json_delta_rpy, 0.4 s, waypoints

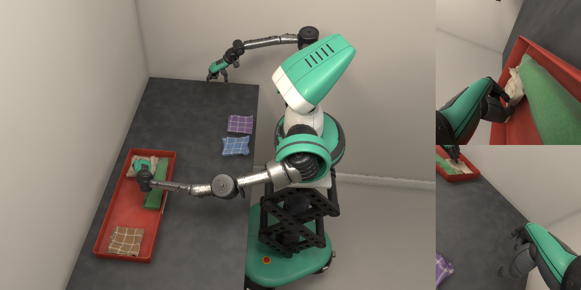R 420 -423 1020, 0 1 -100, 98 17 0, 47, tips 15 4 124, 15 89 125, 6 43 74, -10 40 66, -21 39 59. L 707 93 880, 50 -23 -84, 0 97 -26, 0, tips 15 -38 124, 16 -55 125, 7 -45 65, -10 -42 58, -21 -41 52. Base. Camera 229 1108 2229, 8 -67 -74, -99 -12 0

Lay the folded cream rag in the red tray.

{"right": {"position": {"x": -0.1, "y": -0.1, "z": 0.0}, "thumb": {"thumb_x": -0.1, "thumb_y": 0.2, "thumb_z": 0.0}, "index": {"index_x": 0.0, "index_y": 0.2, "index_z": 0.0}, "middle": {"middle_x": 0.0, "middle_y": -0.4, "middle_z": -0.8}, "ring": {"ring_x": 0.0, "ring_y": 0.0, "ring_z": -0.5}, "little": {"little_x": 0.2, "little_y": 0.0, "little_z": 0.0}}, "left": {"position": {"x": 0.6, "y": 3.2, "z": -0.9}, "rotation": {"roll": 0.6, "pitch": 0.1, "yaw": 0.0}, "thumb": {"thumb_x": 0.5, "thumb_y": -9.0, "thumb_z": -2.5}, "index": {"index_x": 1.5, "index_y": 8.5, "index_z": -2.5}, "middle": {"middle_x": 0.0, "middle_y": 0.0, "middle_z": 0.1}, "ring": {"ring_x": -0.1, "ring_y": 0.0, "ring_z": 0.1}, "little": {"little_x": -0.4, "little_y": 0.0, "little_z": -0.5}}, "base": {"forward": 0.1, "left": 0.0, "turn_left": 0.0}}
